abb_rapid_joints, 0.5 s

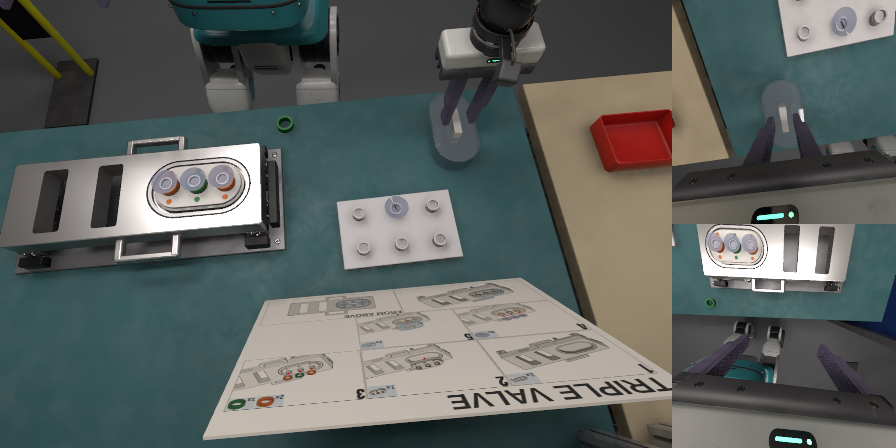R joints 145 47 -105 119 -45 96 -110, 300 -180 1119, 0 0 -100, 0 -100 0, 128. L joints 129 86 -124 117 -85 94 36, 354 415 928, 0 0 -100, 9 -100 0, 34. Torso joints 325. Base. Camera 751 232 1476, -33 -4 -94, -3 100 -4
T_ROB_R: MoveAbsJ [145.5,46.6,-105.1,119.0,-45.0,95.8,-110.4], vmax, fine, tool0;
T_ROB_R: g_MoveTo 128.0;
T_ROB_L: MoveAbsJ [129.4,85.9,-123.8,116.9,-85.2,94.0,35.6], vmax, fine, tool0;
T_ROB_L: g_MoveTo 33.7;
Set_torso [324.7];
Set_base [0.0,0.0,0.0];

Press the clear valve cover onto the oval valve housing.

T_ROB_L: MoveAbsJ [127.1,86.4,-124.7,117.4,-87.0,91.1,35.5], vmax, fine, tool0;
T_ROB_L: g_MoveTo 0.0;
Set_base [-0.1,0.0,0.0];
